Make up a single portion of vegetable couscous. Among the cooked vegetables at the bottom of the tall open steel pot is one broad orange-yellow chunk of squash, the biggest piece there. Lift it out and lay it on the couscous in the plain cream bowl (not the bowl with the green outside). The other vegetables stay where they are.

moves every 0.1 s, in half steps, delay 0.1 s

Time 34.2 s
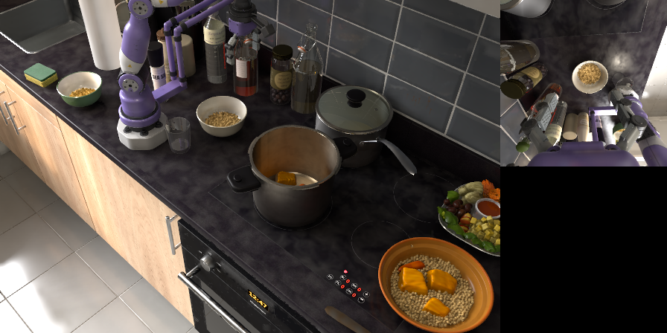C545 R491693542500600500431500428082

hold
R516508491499498489500
R539518476497492470500
R546520463492478461500
R540516453486462462500
R538512445477452467500
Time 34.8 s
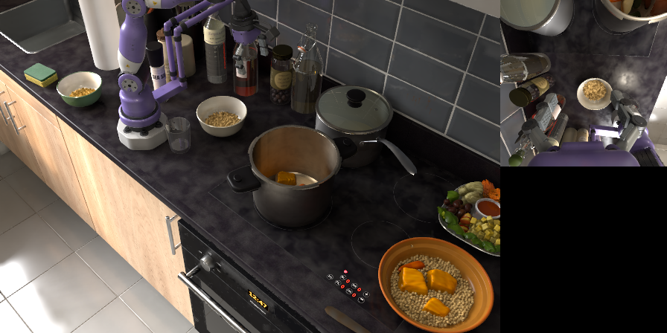C545 R499697536522598498441511420082

R539508442470444471500
R538506440465440478500
R537508439461438487500
R536510437460438494500
R538512436461440499500
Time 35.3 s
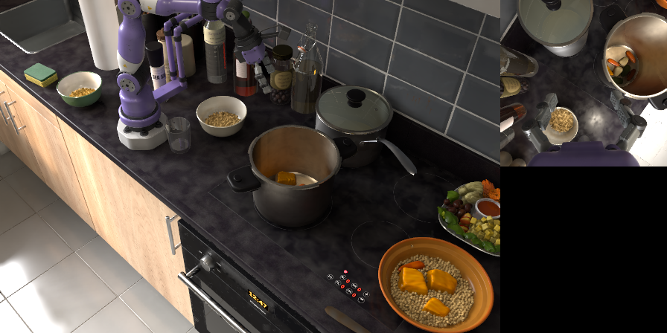C545 R510700520544589489494491401082

R537514434462440505500
R535514435462440509500
R533514436464440513500
R532514437466440516500
R530512438466440516500
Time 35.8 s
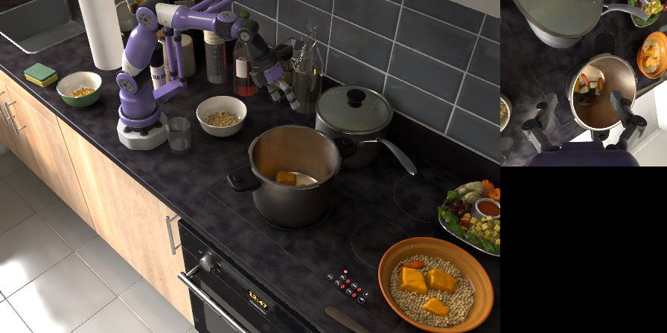C545 R520703503544588485550462422082

R528512439466440516500
R527512442467440516500
R526512443469442515500
R521510452473450513500
R516508462479462507500
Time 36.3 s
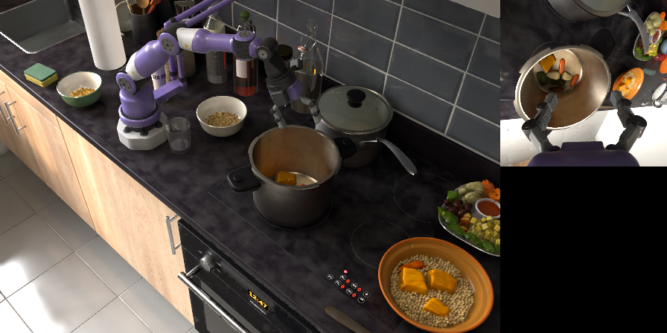C545 R527707487540590482586457474082

R510504476486476503500
hold
hold
hold
hold
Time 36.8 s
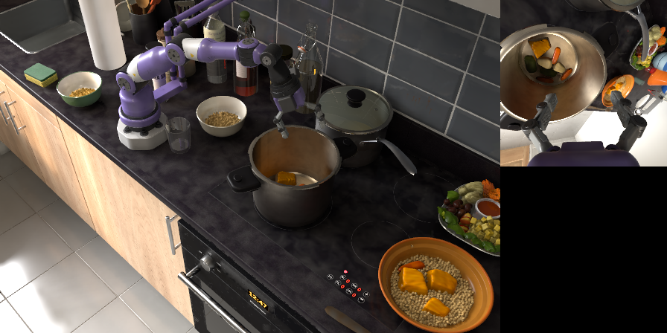C545 R529707483540589480590457490082

R499522498505498504490
R496548500508496510500
R492570502512494514500
R490580503515492515500
R488582507515492515500
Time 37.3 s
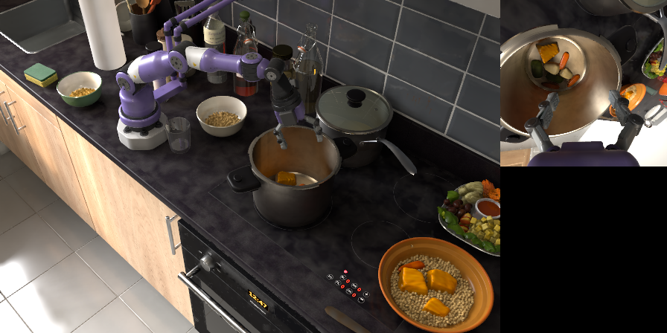C545 R527719483533594488593466491073

R484580513515494515500
R485574518515494515500
R484568520515492515500
R483562523514492513500
R482554526512492514500
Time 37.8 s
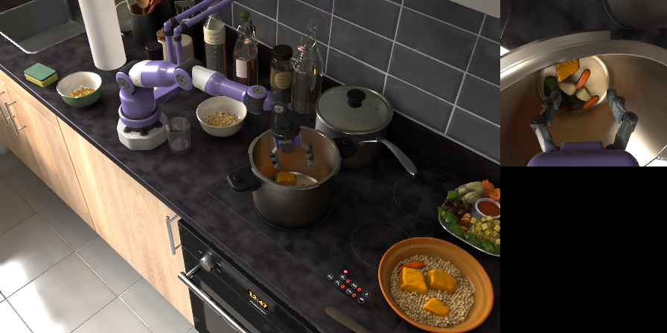C545 R523740487520598503598480494072

R484544525509494513500
R488534520508494510500
R493520513505496504500
R497506504
hold
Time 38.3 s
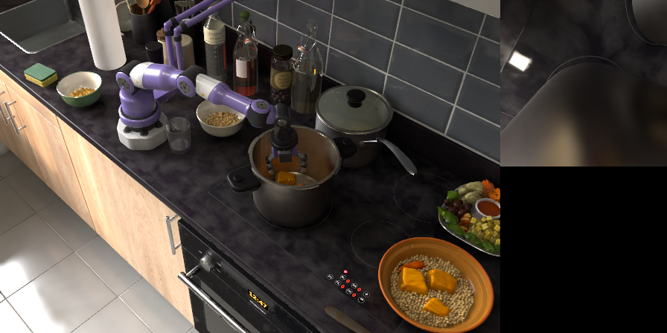C545 R520749492512599511599488498072

hold
hold
R500510500501500502500
R501522502
R499526503501500502500
R499526503502500504500
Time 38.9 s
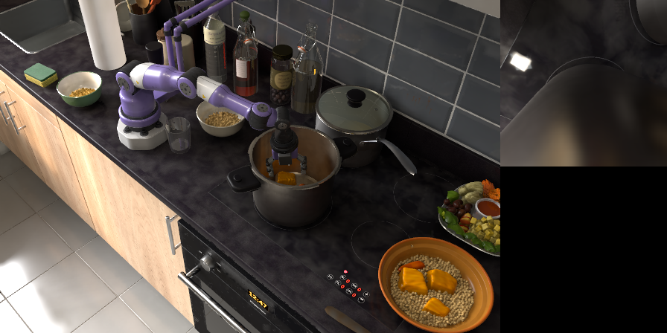C545 R520752492511599512599489498072

R499524503
R498524501501500502475
R500516500
hold
R500500500
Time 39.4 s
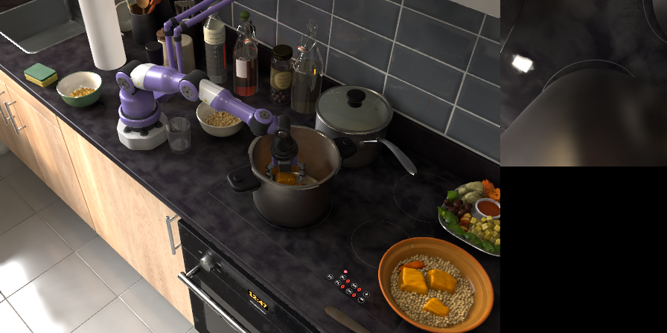C545 R520758493509599513600491498067

R500500500
hold
hold
R500504500501500502496
hold
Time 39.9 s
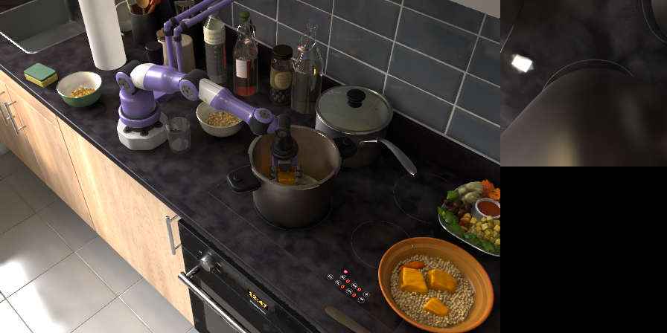C545 R520757493509599513600491498050

hold
hold
hold
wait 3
R499484503500500500500
R497466504499500498500
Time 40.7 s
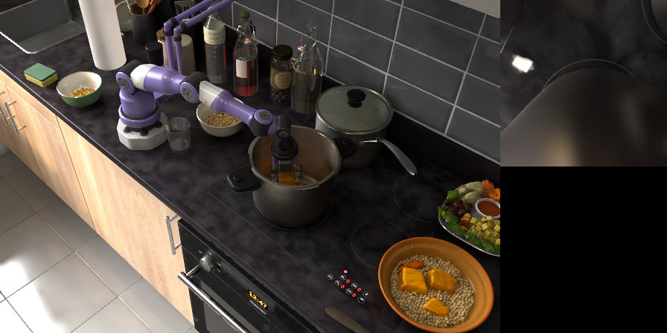C545 R520757493509599513600491498049

R499454498497500495500
R502448492496502493500
R503442489495504491500
R503438489494504489500
R501432490495506487500
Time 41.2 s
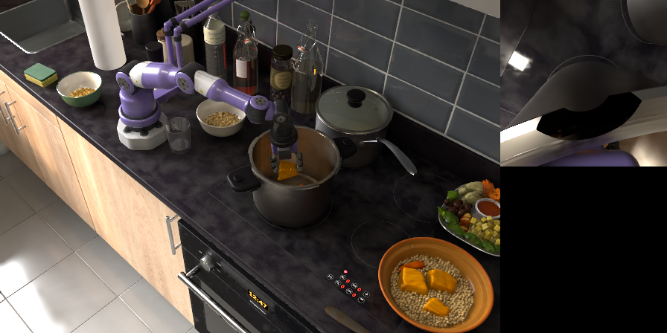C545 R521745492514598510599486497049

R500424491494508485500
R497416495492510486500
R491410500491512484500
R481408515494516485500
R472412531498518488500
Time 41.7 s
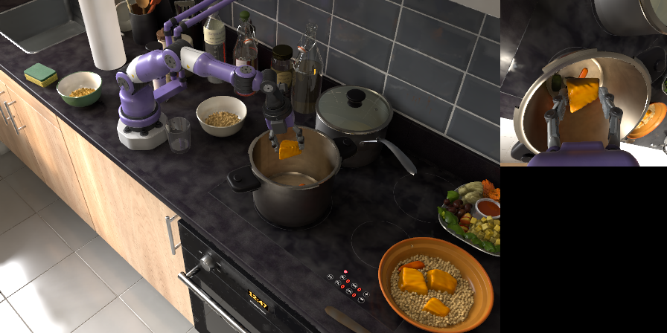C545 R520722490529596501595472490049

R456436554502518495500
R444468572505514502500
R439498581508508507500
R439518584508504511500
R440532585509500516500
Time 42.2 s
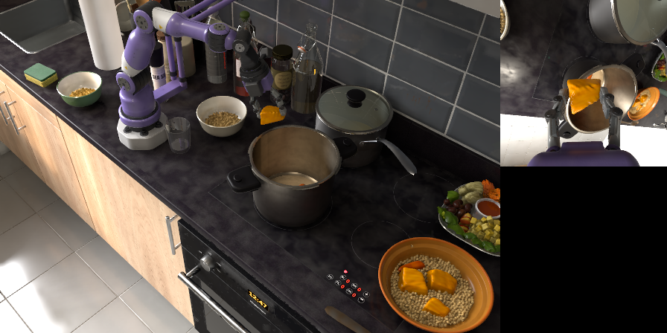C545 R506709508532595499592469475049

R440542583509494516500
R442546582509490516500
R443550579509490516500
R443552579508486514500
R444552576505484513500
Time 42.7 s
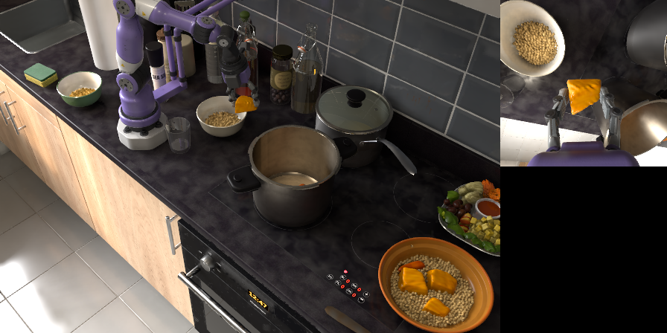C545 R491720528521598505596481478048

R446552575504482511500
R448550572506480511500
R457542558507480508500
R468530542505484504500
R483516523
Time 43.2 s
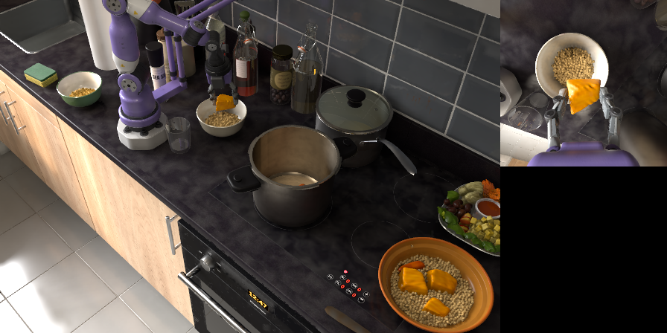C545 R476734548510599512599490496048

hold
hold
hold
hold
R499522503
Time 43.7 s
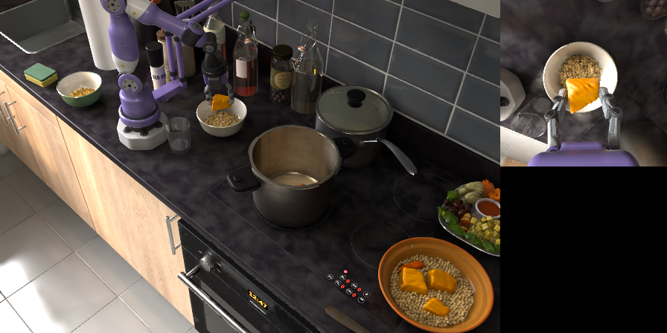C545 R475735550509599513600491497048

R497546504
R498556501
R500556500
R500550500
R498542501
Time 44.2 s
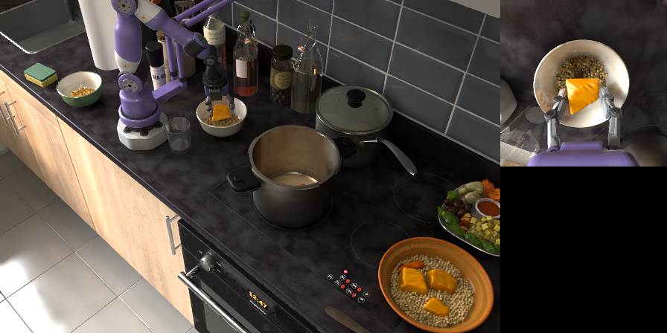C545 R475747550509599513600491497048

R500534500
R500528500
R500516500
hold
hold
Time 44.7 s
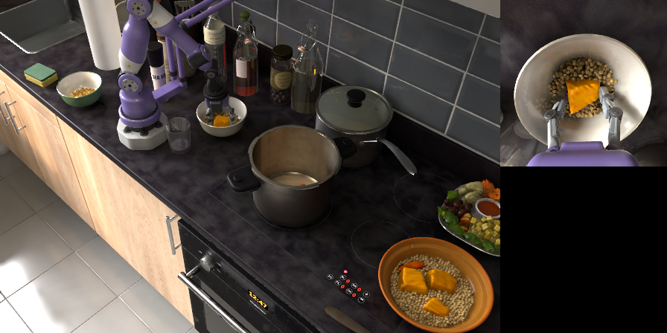C545 R474756550509599513600491498048

hold
hold
R500498500500500500515
hold
hold
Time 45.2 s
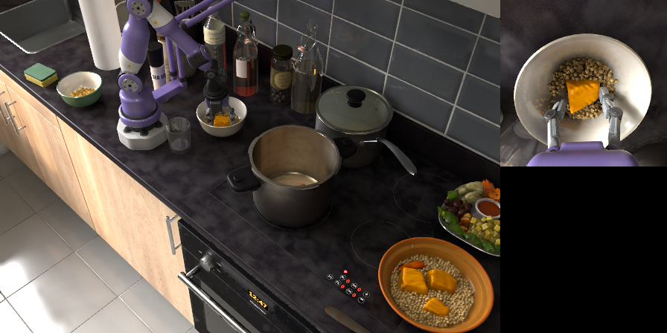C545 R474755550509599513600491497048

hold
hold
R500498500
R500484500
R500468500
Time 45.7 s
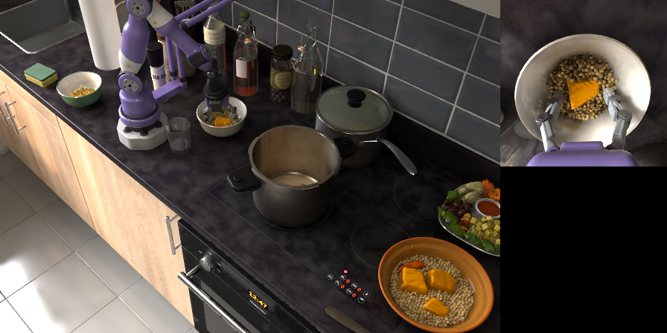C545 R474755550509599513600491497064

R500454500
R500444500500500500518
R500432500
R500422500
R500420500
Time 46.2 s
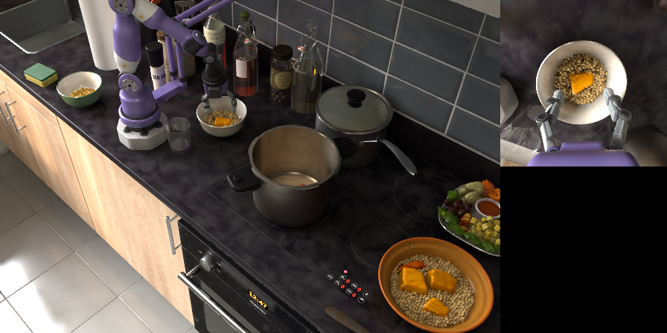C545 R474739550510599513600490497070

R501424502
R501438502
R500456500
R502478499
R500494500
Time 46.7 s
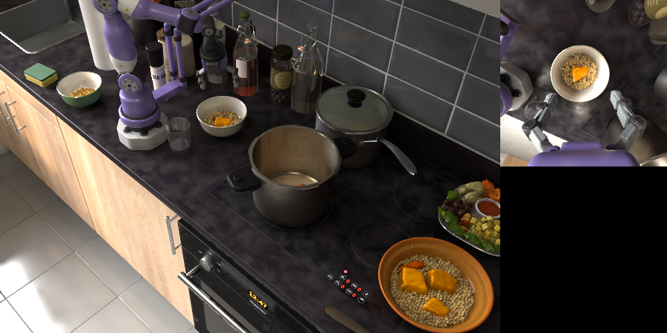C545 R474722550510599513600491497082

R500500500
hold
hold
hold
hold
